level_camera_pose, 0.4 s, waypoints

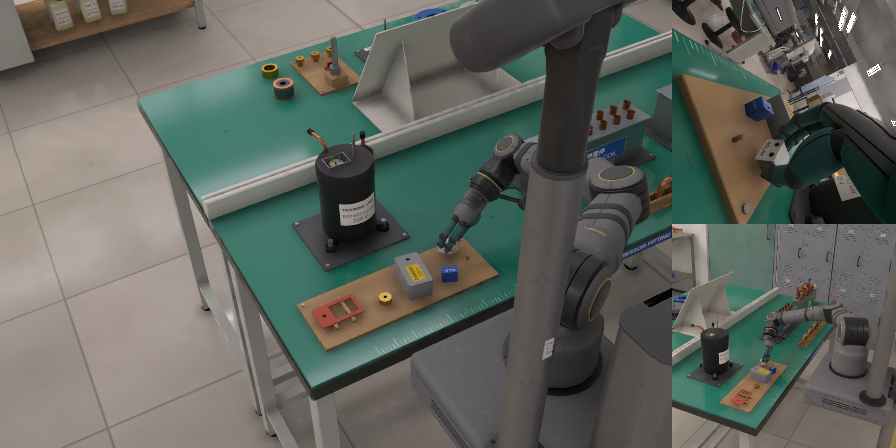R 156 1070 1152, -44 89 -11, -56 -37 -74, 25, tips 13 20 104, 20 58 105, 5 58 105. Base. Camera 1099, -5 66 75, 100 7 0
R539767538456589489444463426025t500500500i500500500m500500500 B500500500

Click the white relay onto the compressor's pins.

R539766538462580452416449480011t501511498i499494499m500494498
